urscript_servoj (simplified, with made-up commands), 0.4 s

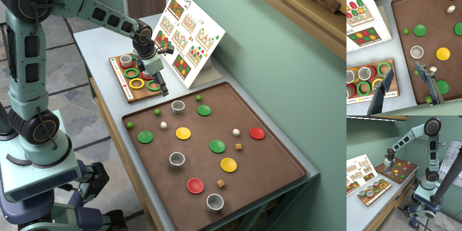R joints -24 11 -10 119 -3 34 16, 488 102 122, 28 1 -96, 1 -100 -1, 71. Torso joints 289. Base. Camera 135 -652 918, 31 57 -76, 89 -45 4
servoj([-0.4115, 0.1965, -0.1714, 2.0780, -0.0443, 0.5942, 0.2770])
rq_move(125)
set_torso([0.289])
set_base([0.000, 0.000, 0.0000])

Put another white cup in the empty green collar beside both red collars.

servoj([-0.2336, 0.1682, -0.2338, 2.1273, 0.0242, 0.5875, 0.0806])
